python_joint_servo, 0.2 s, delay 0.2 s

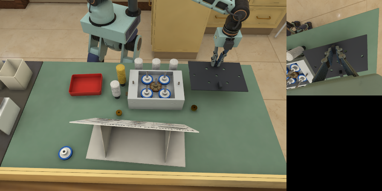R joints -71 58 34 57 -29 73 79, 73 646 133, 0 -1 -100, -36 93 -1, 13. Torso joints 350. Camera 838 583 858, -51 -22 -83, -39 92 0
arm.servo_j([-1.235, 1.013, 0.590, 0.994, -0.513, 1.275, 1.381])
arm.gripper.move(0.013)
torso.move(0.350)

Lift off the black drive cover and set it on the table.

arm.servo_j([-1.286, 1.156, 0.539, 0.944, -0.542, 1.156, 1.394])
arm.gripper.move(0.000)
